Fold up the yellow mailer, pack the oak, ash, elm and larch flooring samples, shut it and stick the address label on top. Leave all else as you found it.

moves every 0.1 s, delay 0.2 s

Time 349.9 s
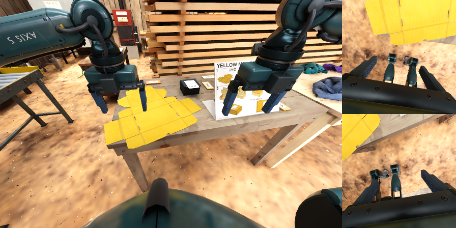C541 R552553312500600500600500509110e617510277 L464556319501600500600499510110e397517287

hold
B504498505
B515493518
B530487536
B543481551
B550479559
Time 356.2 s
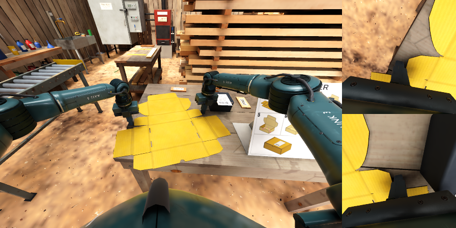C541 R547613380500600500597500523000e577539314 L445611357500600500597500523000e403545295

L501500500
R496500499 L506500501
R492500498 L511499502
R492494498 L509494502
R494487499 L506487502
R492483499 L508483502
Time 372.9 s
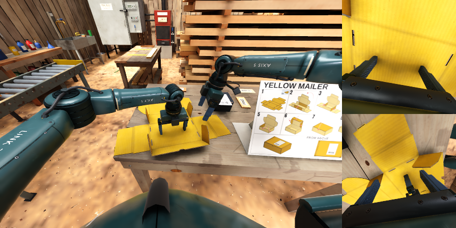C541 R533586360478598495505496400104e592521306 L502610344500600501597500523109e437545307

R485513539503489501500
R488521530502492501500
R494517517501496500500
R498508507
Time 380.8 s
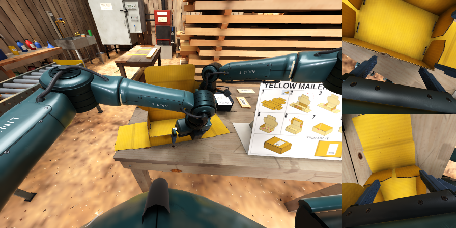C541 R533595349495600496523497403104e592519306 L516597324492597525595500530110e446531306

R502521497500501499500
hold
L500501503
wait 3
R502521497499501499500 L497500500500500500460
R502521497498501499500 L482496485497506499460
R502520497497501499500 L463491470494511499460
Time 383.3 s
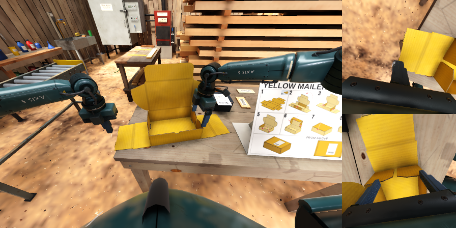C541 R532595351495600499523500403102e591520307 L431599333507600501598492519000e379539274

hold
hold
hold
hold
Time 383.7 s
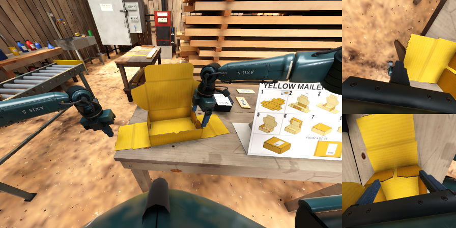C541 R532595351495600499523500403102e591520307 L430605334514599503597486519000e378540273

L501503503
hold
L501503503
hold
hold
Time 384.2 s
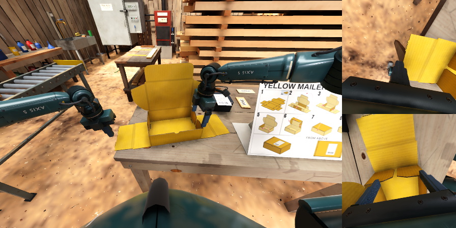C541 R532595351495600499523500403102e591520307 L430605334514599503597486519000e378540273

hold
L501513505500500493500
L502525507502501487500
L503529506502501484500
L506523504502500484500
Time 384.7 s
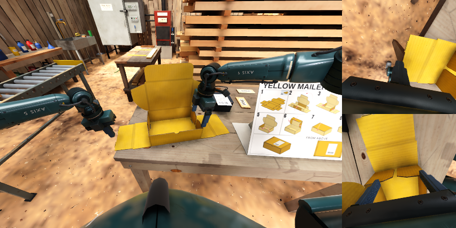C541 R532595351495600499523500403102e591520307 L431611336526597505595474518000e377543272

L507513504502499490500
L507505503501500498500
L505497503499500506500
L503493502497500512500
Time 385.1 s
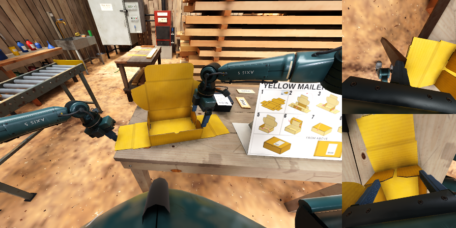C541 R532595351495600499523500403102e591520307 L433615337536593508591463517000e376548269

L504489503496500515500
L506487503497501514500
L509486504
L512486504500500498500
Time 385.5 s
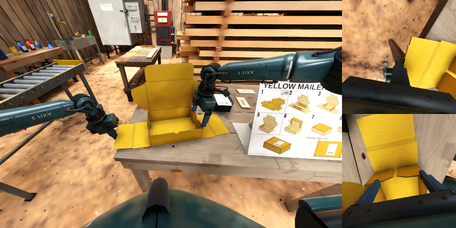C541 R532595351495600499523500403102e591520307 L434610337516599504597483519000e380544275

L517484505501500491500
L522484506502501487500
L527486507502501485500e499499499
L529491507502500485500
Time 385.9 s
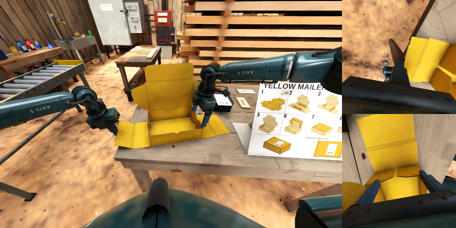C541 R533595351495600499523500403102e591520307 L438603338526596506595473518000e379542275

L525493507502500486500
L522496506502500487500
L519501505501500490500
L515507504
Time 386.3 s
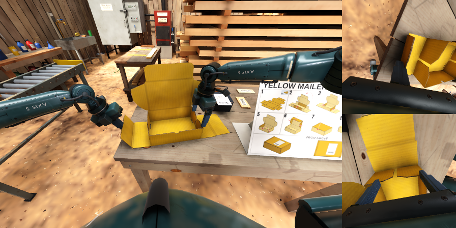C541 R532594351495600499523500403102e591520307 L449598339546588510587453517000e379543274

L506514503
L498519501499500503500
L494522501499500505500
L496520501499501505500
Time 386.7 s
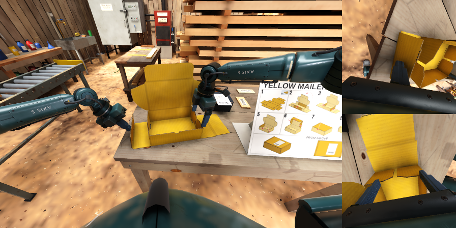C541 R532594351495600499523500403102e591520307 L450602340547588510586452517000e380546275

L502510502
L508498503499500501500
L511489504
L513484504
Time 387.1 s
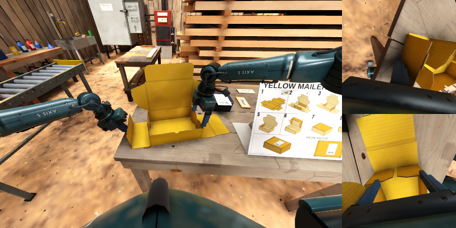C541 R532594351495600499523500403102e591520307 L450606340543590509588456517000e381546276

L515483505
L517483505499500500512
L519483506
L521485506500500500526
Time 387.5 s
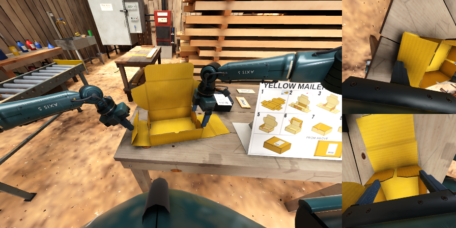C541 R532594351495600499523500403102e591520307 L456597341543590509588456517005e383543279

L522488507500500501500e512490514
L523491507499500502521e515489515
L524494507499500503500
L524497507499500503517
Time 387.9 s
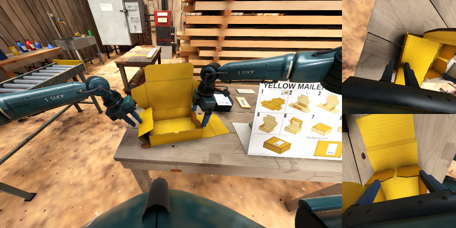C541 R532594351495600499523500403102e591519307 L465591342542591508589458517039e388539285

L522500507499500504500
L520503507499500506500
L516508506498500509500
R502521501497501499505 L511513505498500511500
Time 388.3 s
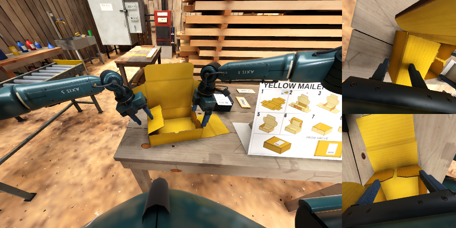C541 R532594351495600499523500403102e591520307 L473590344536593508591463518051e396537292

R502518499498501500500 L505518504497500514500
R502516498499501500500 L500520503496500517500
R502513496500500500500 L496518502496500519500
R502511496502500499500e502497498 L494515501498500519478
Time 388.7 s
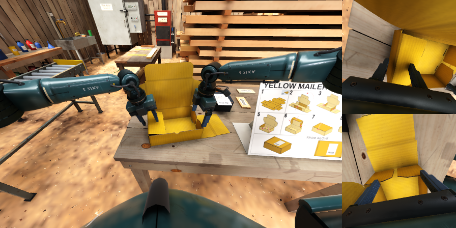C541 R532594350494600499523500403107e592519305 L476597344514599503597485519052e406535298

R502510497 L497513501503500513500
L500512500509500506460
L499510500512500503468
L497507499513500502500
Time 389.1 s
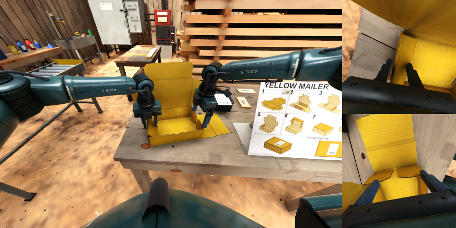C541 R532594349494600500522501403107e592518305 L475601344499600508598500519031e413533300

L496506499513500502500
L497505499512501502500e495493497
L499504499512501502500
L499502499512500502500
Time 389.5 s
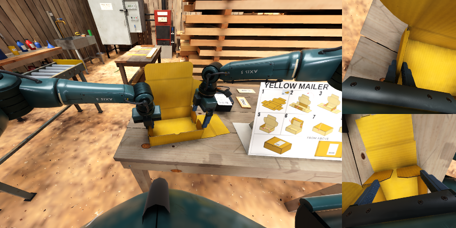C541 R533594349494600500523501403106e592518305 L473603344495595529598500519012e410531299

L499501499512500502500
L499499499512501503500
L499498500508500502500
L499499501
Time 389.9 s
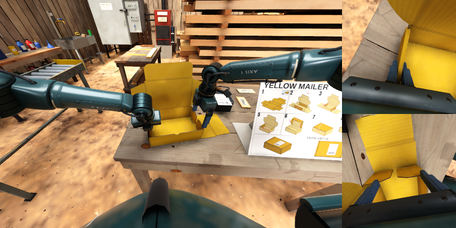C541 R532594349494600500523501403106e592518305 L473602343491589546598500519010e409529298

L499507501
L499516501
L500521500
R502511499501500500500 L500525500
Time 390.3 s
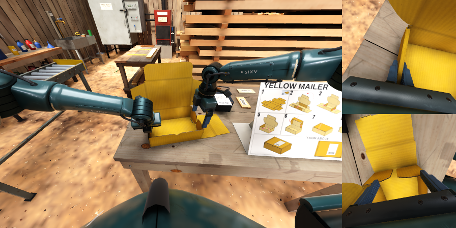C541 R532594350494600500522501403106e592518305 L473604344491587548598499520010e409530299

L499525500498501500500
L499523500
L499524499
L499525500498501500503
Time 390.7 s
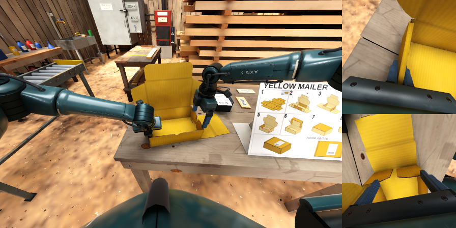C541 R533594350494600500522502402106e592518305 L473608344491587548598500520009e410533300

L498525500
hold
L496522501
hold
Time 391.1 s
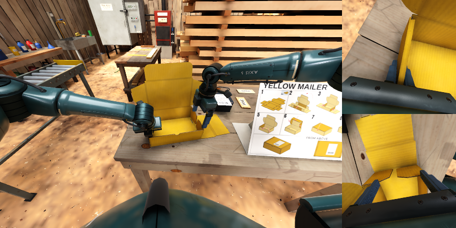C541 R533594350494600500522502402105e592518305 L473609344493589544598499519012e410533300

hold
R501510500 L495515502
R501508500500500499500 L494508502
R502507500499500499500 L494502502
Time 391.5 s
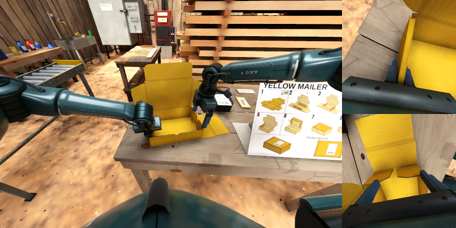C541 R532594350494600500522502402105e592518305 L473609343493590543598499519012e410533299

R501506500499499499505 L494497502
R501506501 L495497502
R500506503
R500506502499500499500
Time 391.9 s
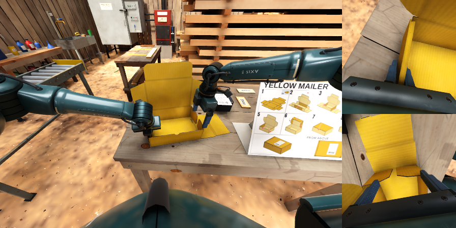C541 R533594349494600500522501403109e592518304 L472607343491589545598500519013e409532298

hold
hold
hold
L500501501500500500496
hold
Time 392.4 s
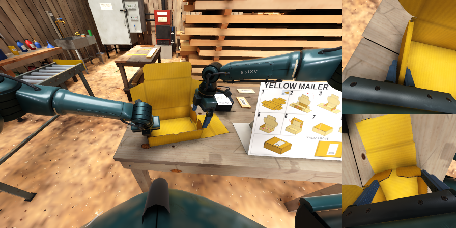C541 R533594350495600500522501403110e592518305 L472607343491588546598500519013e409532298

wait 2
L499503500
L499508500
L499515500
L499522500
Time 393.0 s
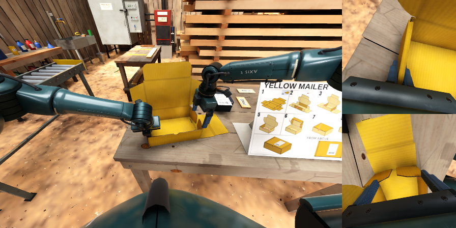C541 R533594350494600500522501403110e592518305 L472607343491588546598500519009e409532298

L499527500
L499527500
L499526500500501500503
hold
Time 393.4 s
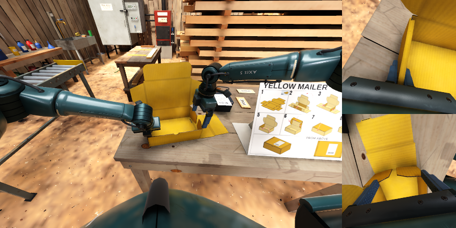C541 R533594350495600500522501403110e592518306 L472609344491589546598500520010e409533299

hold
hold
hold
hold
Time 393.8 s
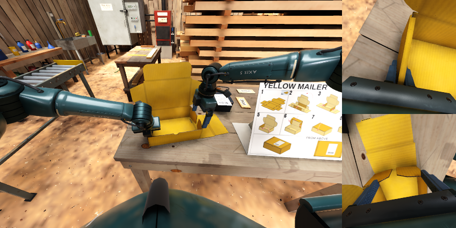C541 R533594350495600500522501403109e592518306 L472609344493590543598498519013e408534299

hold
hold
L497521502
L496516502
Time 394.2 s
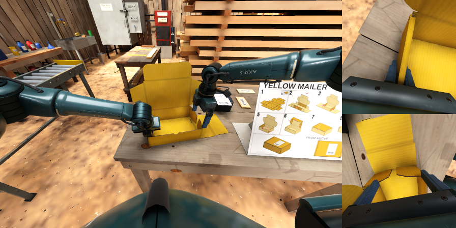C541 R533594350495600500522501403109e592518306 L472609344493590543598498519013e408534299

L495509502
L494503502
L494498502
R500505503 L495498502
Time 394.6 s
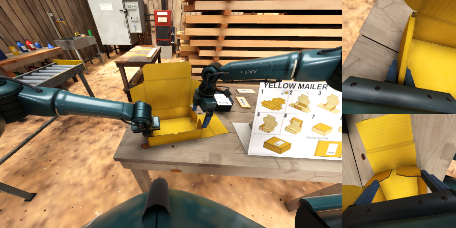C541 R532594350494600500522501403109e592518305 L472609343493590543598499519013e408533298

R500505504
hold
R500505502
hold
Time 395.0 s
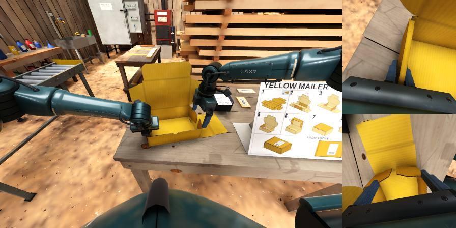C541 R533594350495600500522501402110e591518305 L471608343492589545598500519013e408532298

hold
hold
L500502500501500500496
hold
L499502500
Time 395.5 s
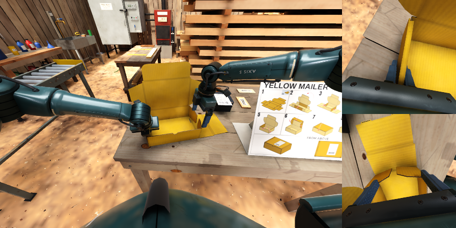C541 R532594351495600499522501402110e591518305 L471608343491588546598500519013e408532298

R500505500499500499500
hold
hold
L499506500
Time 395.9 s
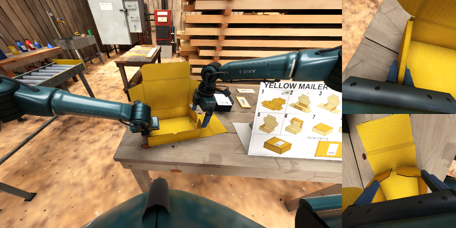C541 R532594351495600499522500402110e591518305 L471608343491588546598500519010e408532298

L499512500
L499519500500501500497
L499524500499501500506
R500505501 L499526500500501500500
L499526500
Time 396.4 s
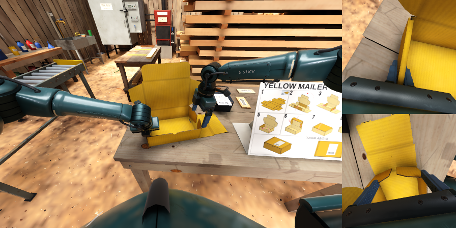C541 R532595351495600499522500402109e591519306 L471609344491588546598500520010e408533299

L499525501501501500510
L499524501502501501500
L497523502
hold
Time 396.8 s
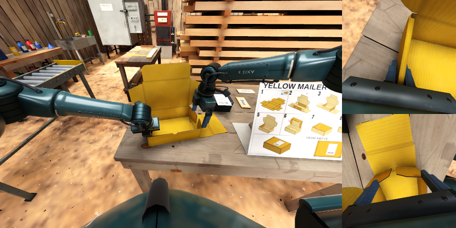C541 R532595351495600499522500403109e591519306 L471609343493590543598499519020e408534299

hold
L497523502504500502492
hold
hold
hold
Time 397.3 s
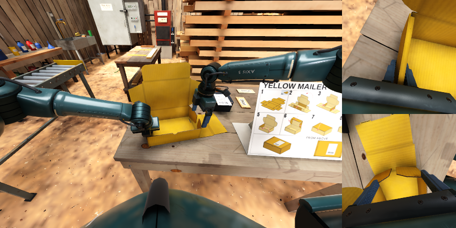C541 R532595351495600499522500402109e591519306 L471609343493590543598499519013e407534299

hold
hold
R495498503498501500500 L498518502502500502500
R491492504497501500460 L499514501500500501500e504503502
R495489503499496500460 L500509502499500500500e502499501
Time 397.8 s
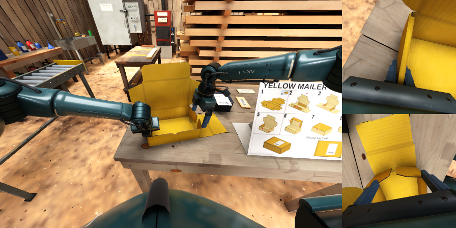C541 R531593351495600498521499402110e590518306 L471609343493591541598499519013e408534299

R506489501501491500460 L501505502499500499495
R512491500502489500460 L501504503
R512492500502487500460 L500504501
R513498496502479500460 L492504497502502500500
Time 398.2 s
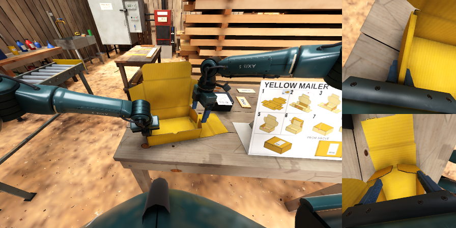C541 R533589351495600498531500405082e591517305 L471609342494592538598499519010e408532298

R514504492502471500460 L483504492502503500497
R515507489501466499460e514504493 L477504490501503500500
R515507490501466499460e513504493 L477504489501503500500
R515508490501466499460e513504492 L478504489501504500500
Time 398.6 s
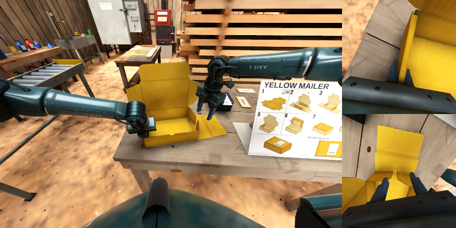C541 R539590347496600499569502428041e597518301 L465609339495592538599498516009e402532295

R515508489501466499463 L478504489501504500500
R515507490502466498500 L477504489501504500500
R515507491502466499500 L477504489501504500500
R514509491501466499500 L477504489501503501500
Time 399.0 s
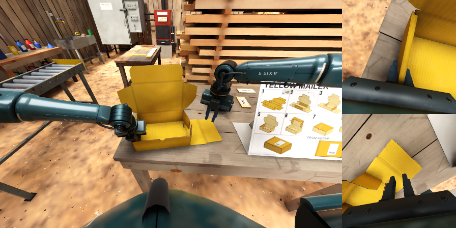C541 R545592343498600499593501464010e603520298 L457609335497592538599498512009e393531288

R511513492501468499500 L479504489501503501500
R508527494501478499500e504509499 L486504493
R506538497500490499500
R503529498
